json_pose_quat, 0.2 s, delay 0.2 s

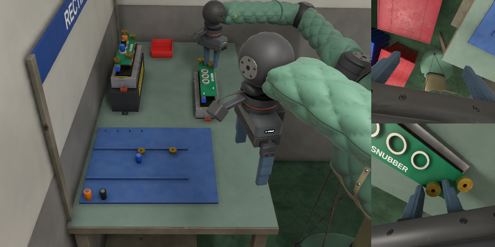R 456 -605 117, 0 0 -100, 61 -79 0, 32. L 606 208 368, 0 0 -100, 0 -100 0, 110. Base. Camera 853 729 876, -17 -77 -61, -98 21 2
{"right": {"position": [0.456, -0.605, 0.117], "rotation": [0.001, -0.947, -0.321, -0.001], "gripper": 0.032}, "left": {"position": [0.606, 0.208, 0.368], "rotation": [0.001, -1.000, 0.000, 0.001], "gripper": 0.110}, "base": [0.000, 0.000, 0.000]}

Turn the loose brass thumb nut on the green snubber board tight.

{"right": {"position": [0.457, -0.605, 0.117], "rotation": [0.001, -0.823, -0.568, -0.002]}, "left": {"position": [0.607, 0.208, 0.368], "rotation": [0.000, -1.000, 0.000, 0.001]}}
